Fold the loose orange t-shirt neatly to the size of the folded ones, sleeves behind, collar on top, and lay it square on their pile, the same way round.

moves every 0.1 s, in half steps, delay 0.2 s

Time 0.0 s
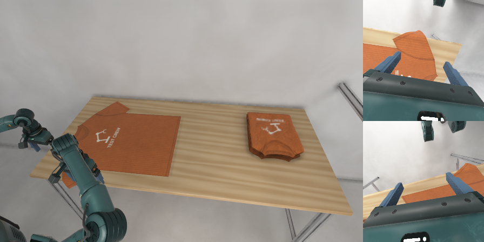C542 R404673360500600500403500522110e448633302 L336683410500600500402500522110e267641383

hold
B503499500
B511495501
B521490502
B532485503
B541481504
B548477505
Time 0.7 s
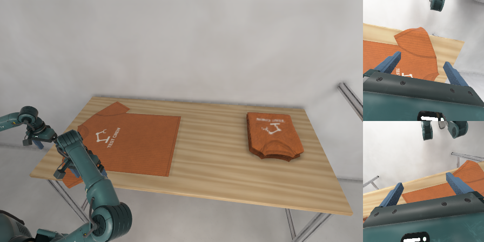C542 R409673368500600500402500522110e454633310 L341683417501600500402501521110e272641390

B553475506
B557473506
B559473506
B558473506
B555474505
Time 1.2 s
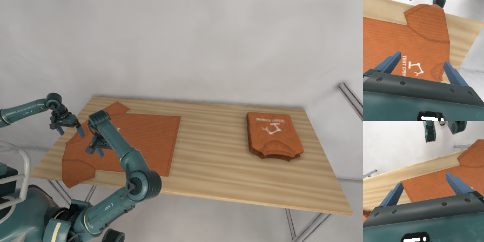C542 R428673396500600500402500520110e473633339 L358683443500600500402500519110e290641415

B550476505
B544479504
B536483504
B527488503
B517492502
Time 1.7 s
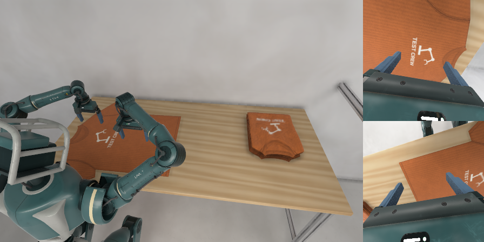C542 R444673421500600500402500518110e490633364 L373683467500600500401500517110e305641437

hold
hold
hold
hold
hold
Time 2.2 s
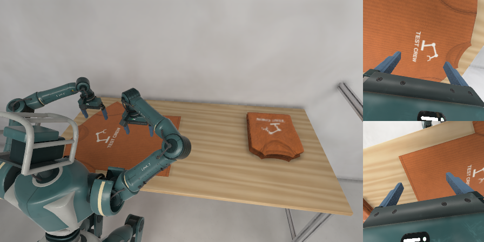C542 R446673424500600500402500518110e493633368 L375683470500600500401500517110e308641440

hold
hold
R502500501500502500500 L497500500500498500500
R506498502501504498500 L497500500500496500500
R512494505501506498500 L493500499500492500500
R518492507501510498500 L490502499500488500500
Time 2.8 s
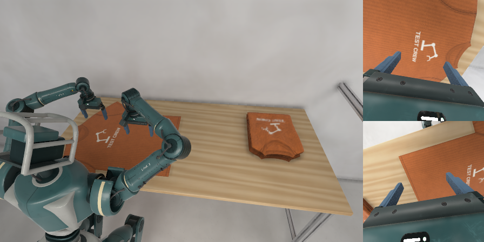C542 R447673425501600501402501519110e493633368 L375683471500600500401500515110e307641440

R522492511503514497500 L486502498500484500500
R527488512504516495500 L483502499500480500500
R534486513505520494500e507512504 L479502498500476500500
R540484515505524494500 L476502498500472500500
R544482519505526494500 L473504498500468500500
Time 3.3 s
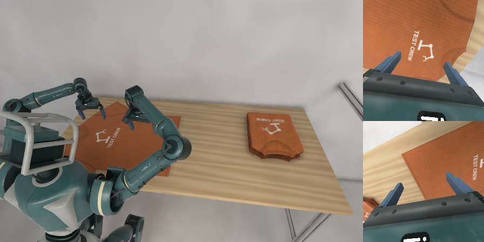C542 R453670427504600503405503532110e494634368 L371684470501600500400501499110e303641439

R546480520506526492500 L472502500500466500500
R546480520506528492500 L470502498500466500500
R547480519506528492500 L471504497500466500500
R547480519506528492500 L471504497500466500500
R547480519506528492500 L471502497500466500500e478492486
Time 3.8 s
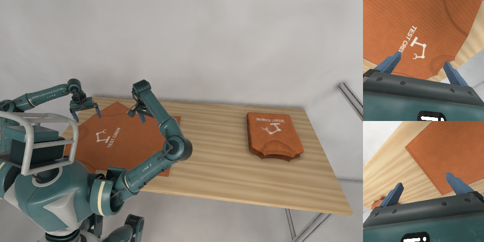C542 R466665433511599507417506556110e494634368 L363685470501600500405501467110e296640437

R549480520506528492500 L470502498499466502500
R549480520506528492500e490486502 L471502497500466500500
R546480520506528492500 L470504498500466500500
R544480519506528492500 L470502498500466500500
R547480519506528492500 L471504497500466500500
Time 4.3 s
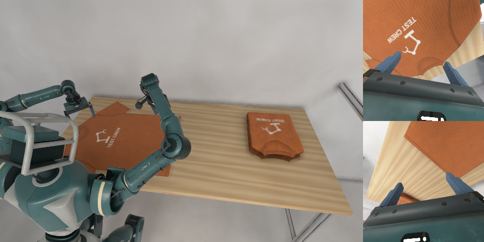C542 R479659438520598508436506576110e492632368 L355685469500600501421501439110e289639434

R547480519506528492500 L473504498500468500500
R547480519506526492500 L470502498500468500500
R547480519506526492500 L470502498500466500500
R548480517506528492500 L471504497499466502500
R545480517506528492500 L471504497499466502500e482496485
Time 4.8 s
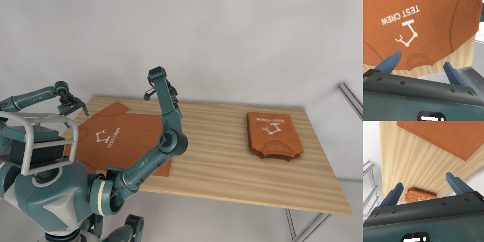C542 R491654444528596507458505591110e489630372 L347686468501600501445501417110e283640430

R544480516506526492500 L473502498500468500500e480494483
R541482516505524494500 L474500499500470500500
R535484514505522494500 L477502499500474500500
R529488512505518494500 L480502499500478500500
R525490508504514495500 L484502497500482500500
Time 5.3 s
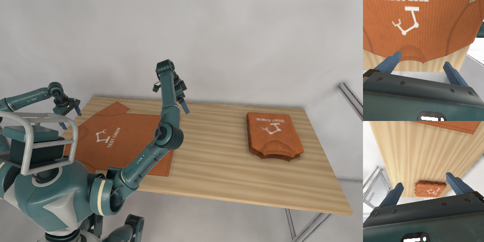C542 R503649448535594505482502598110e486628377 L340687468500600500471500404110e277640427

R520492507503510497500 L488502498500486500500
R513494506501508498500 L493502499500492500500
R507496504501504498500 L496500499500496500500
R503498500501502498500
hold
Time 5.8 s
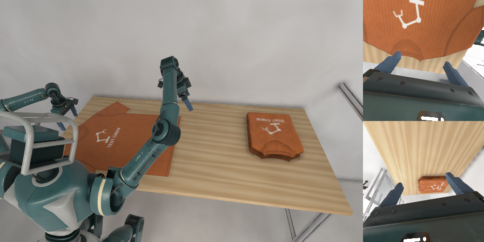C542 R508647450537593503491500600110e484627380 L337687467500600500482500402110e275640425

R500500500
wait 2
R497504500 L500502500
R496510499500500503497 L498504499500500500497
R493516496500502503500 L495508496
R490524494499502504494e507504488 L494510495500498500495
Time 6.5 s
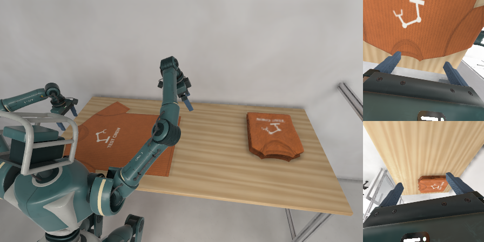C542 R507647450537593503491500600110e484627380 L337688467500600500482500402109e275640425

R484534491500502506500e511506483 L492514494
R481542489500504506496 L491518492500500500495
R478552486501506508500 L489522491
R475560487499506510495 L489524488500500500496
R472562487499504510500 L489526488499498502500
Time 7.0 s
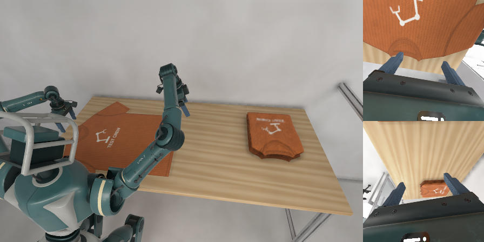C542 R503658447532595502495499600100e489630375 L335692465500600500483500401099e272643424

R470562485501504511495e532536487 L488528487499498502495
R472562484501506511500e532540487 L486528488
R473564482499506510495e524532487 L486526488500500500495
R472562484499506510500 L488526487
R472562487499506510496 L488526487500498500496e485508490
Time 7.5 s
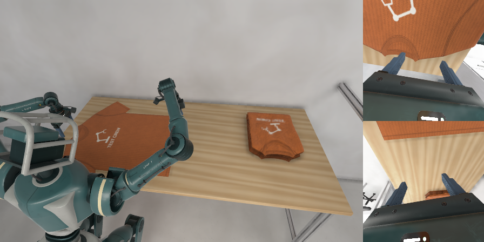C542 R495675443524597501500499600085e496639371 L331699462500600500484500401085e268646422

R472562487499506510500 L488526490e485508490
R472562484501506511495 L488526490500500500495e486510491
R472562484501504511500 L486528488
R472562484499504510495e518538494 L488526487500498500495
R470562485499506510500e519544496 L488526487
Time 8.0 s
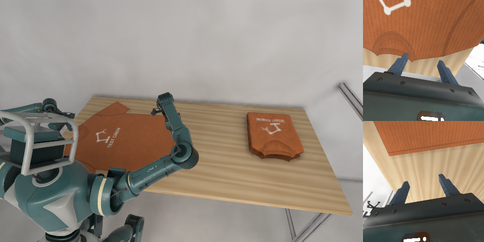C542 R487692439515599501505499600076e501647368 L328707459500600500485500401076e264649420

R472562487501506511496e516542493 L486526488500500500495
R473560485499506510500 L488526487500500500500
R473560485499506510496 L489526488500498500497
R475554487499504510500 L489524491
R478546489501504508500e510532495 L489520491
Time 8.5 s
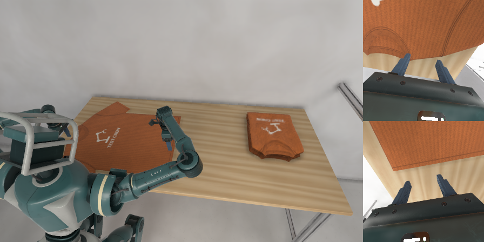C542 R479708435506600500511500599063e505657366 L324714456500600500486500401063e260653418

R482536490500502506500e507528498 L494516492
R488530493500502506497e504514495 L495512493500500500497
R491520495 L495508496
R494510498
L500502500
